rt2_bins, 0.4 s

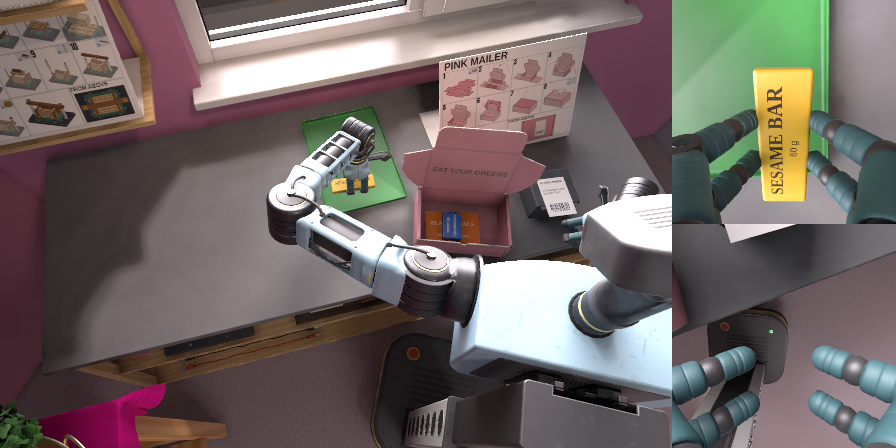R 370 -162 917, 0 0 -100, 13 -99 0, 34, tips 19 -25 109, 19 25 110, -19 25 110, -19 -25 110. L 441 424 857, 1 0 -100, -93 -38 -1, 34, tips 19 25 130, 19 -25 131, -19 -25 131, -19 25 131. Base. Camera -185 318 1956, 41 10 -91, 23 -97 -1

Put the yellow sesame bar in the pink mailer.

0 128 128 128 128 128 128 177 128 128 128 128 128 128 128 128 128 128 128 128 128 128 128 128 128 128 213 128 128 128 128 128 128 128 128 128 128 128 128 128 128 128
